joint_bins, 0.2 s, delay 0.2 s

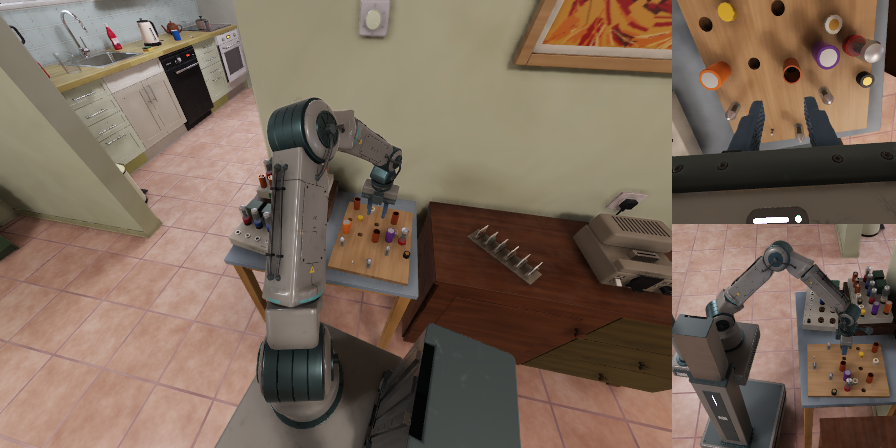R joints 65 41 -36 95 29 54 -24, 69 -543 173, 1 0 -100, -100 -5 -1, 40. Torso joints 541. Base. Head -67 47. Camera -44 77 772, 27 -63 -73, -92 -40 0

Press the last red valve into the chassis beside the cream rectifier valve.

146 140 131 114 130 129 117 92 128 128 128 128 128 128
